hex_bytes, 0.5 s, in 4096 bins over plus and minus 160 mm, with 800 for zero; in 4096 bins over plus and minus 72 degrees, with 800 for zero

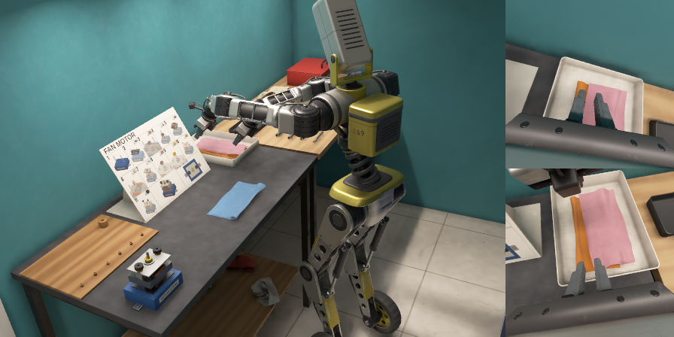R -124 881 1891, -48 81 35, 47 -10 88, 18. L -296 881 1982, -47 81 36, 47 -11 87, 18. Base. Camera 970, -3 47 88, 100 7 0

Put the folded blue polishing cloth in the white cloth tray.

73586373483F7F67B5D7172D7BA72384A80C7B6D5E800800800
